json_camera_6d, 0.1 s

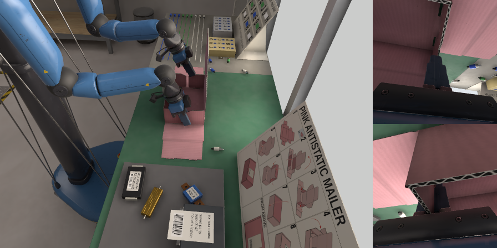R 1 -12 998, 33 67 67, 6 -72 69, 7. L 23 -224 1111, 45 64 62, 6 -72 69, 0. Base. Camera 731, 1 -69 -72
{"right": {"position": [0.001, -0.012, 0.998], "rotation": [-0.941, 0.193, 0.278, 0.057, -0.720, 0.692], "gripper": 0.007}, "left": {"position": [0.023, -0.224, 1.111], "rotation": [-0.889, 0.276, 0.365, 0.062, -0.717, 0.694], "gripper": 0.000}, "base": [0.000, 0.000, 0.000]}

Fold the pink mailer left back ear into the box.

{"right": {"position": [0.001, -0.002, 1.008], "rotation": [-0.941, 0.193, 0.278, 0.057, -0.720, 0.692], "gripper": 0.004}, "left": {"position": [0.026, -0.220, 1.114], "rotation": [-0.893, 0.270, 0.361, 0.064, -0.717, 0.694], "gripper": 0.000}, "base": [0.000, 0.000, 0.001]}
